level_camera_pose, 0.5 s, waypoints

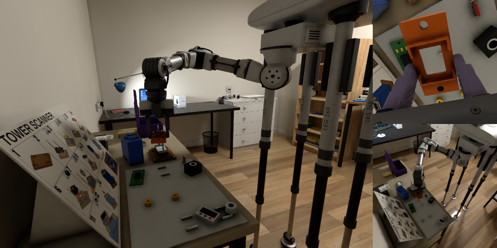R -103 195 636, 0 100 -1, 99 1 10, 49. Base. Camera 1160, -1 24 97, 100 3 0
R474549409500600499599501510049 B500500500

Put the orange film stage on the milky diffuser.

R470542444500600499595500532042
